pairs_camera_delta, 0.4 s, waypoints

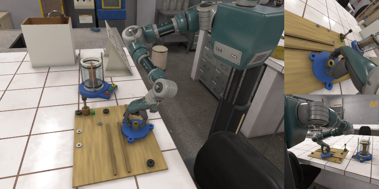R -27 127 875, -5 83 56, -96 -19 20, 41, tips 15 19 124, 24 76 126, 7 75 126, -10 40 66, -22 39 59. Base. Camera 644, 4 -83 -55

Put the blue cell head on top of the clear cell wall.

position x=+0 y=+0 z=+0 grip=-19 thumb thumb_x=+0 thumb_y=+9 thumb_z=+0 index index_x=+0 index_y=-12 index_z=+0 middle middle_x=+0 middle_y=-10 middle_z=+0 ring ring_x=+0 ring_y=+0 ring_z=+0 little little_x=+0 little_y=+0 little_z=+0 | base forward=+0 left=+0 turn_left=+0.0
